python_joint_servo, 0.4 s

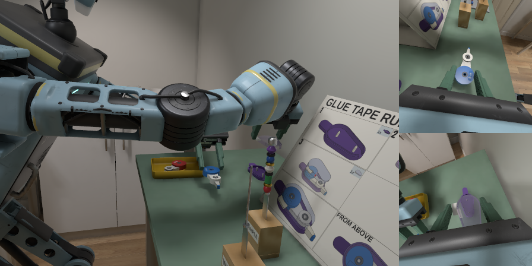R joints 115 5 -59 42 -88 85 -57, 678 0 129, -2 59 -81, 100 2 0, 65. L joints 86 20 -54 100 -102 67 -25, 509 -64 64, 4 -78 -63, -100 -5 0, 41. Torso joints 331. Camera 362 -817 367, 14 95 -27, 99 -13 5
right.servo_j([2.005, 0.089, -1.024, 0.735, -1.530, 1.487, -0.997])
right.gripper.move(0.065)
left.servo_j([1.496, 0.342, -0.945, 1.749, -1.782, 1.169, -0.431])
left.gripper.move(0.041)
torso.move(0.331)

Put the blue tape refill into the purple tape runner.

right.gripper.move(0.055)
left.servo_j([1.557, 0.373, -0.870, 1.486, -1.605, 1.235, -0.716])
left.gripper.move(0.032)
